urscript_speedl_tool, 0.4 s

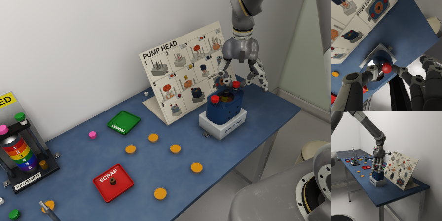R 220 527 705, 3 100 -1, 99 -3 -15, 22, tips 0 -24 176, 30 96 176, 0 21 177, -30 95 176. Base. Camera 703, -5 68 74, 100 7 0

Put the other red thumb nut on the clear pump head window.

speedl(in_tool([0.001, -0.002, 0.000, 0.01, -0.06, 1.51]), a=5)
rq_move(219)
set_thumb([0.000, -0.030, 0.008])
set_index([0.000, 0.001, -0.003])
set_middle([0.000, 0.040, 0.013])
set_ring([0.000, 0.000, 0.000])
set_base([0.000, 0.000, 0.000])
